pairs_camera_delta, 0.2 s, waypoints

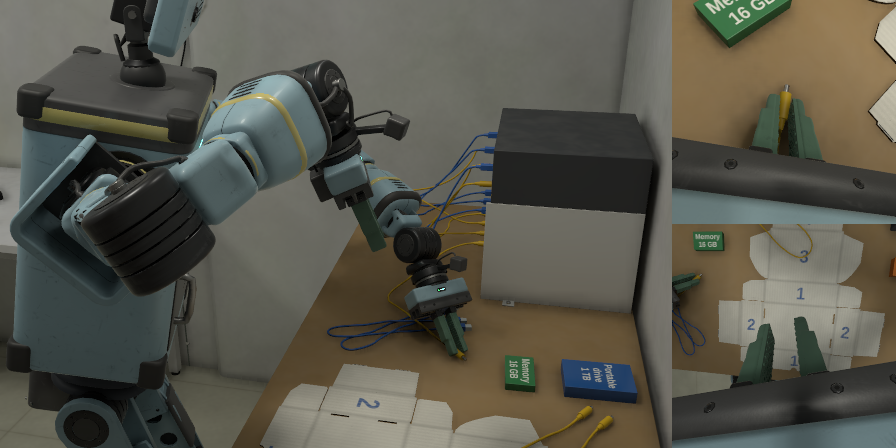R 52 16 1032, 39 84 36, 5 37 -93, 22. L 221 226 1431, 31 90 -32, -90 17 -40, 11. Base. Camera 1632, -2 -92 -39

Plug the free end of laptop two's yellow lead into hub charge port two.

R: position x=+0 y=+0 z=+0 | L: position x=-7 y=-5 z=-2 rotation rx=+0.5 ry=-1.4 rz=-0.6 grip=-10 | base forward=+0 left=+0 turn_left=+0.0
